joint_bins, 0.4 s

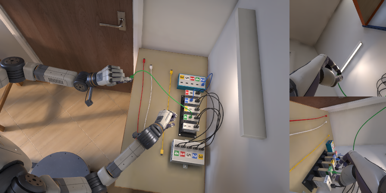R joints 16 17 16 96 21 -55 -61, 637 -452 960, 47 -54 -70, 83 53 15, 10, tips 15 29 124, 15 64 125, 6 44 74, -10 40 66, -21 39 60. L joints 60 9 -78 81 75 28 -34, 606 -212 1173, 64 -76 -13, 11 27 -96, 0, tips 16 -36 125, 16 -55 126, 7 -45 63, -10 -43 57, -22 -42 51. Torso joints 770. Base. Camera 263 -493 2000, 35 20 -91, 57 -82 4

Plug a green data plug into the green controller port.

153 131 110 148 147 53 145 47 128 124 128 128 132 128 128 128 128 128 128 128 128 128 128 138 125 102 93 89 137 120 0 128 128 128 128 128 128 128 128 128 128 128 128 128 128 128 128 128 128 128
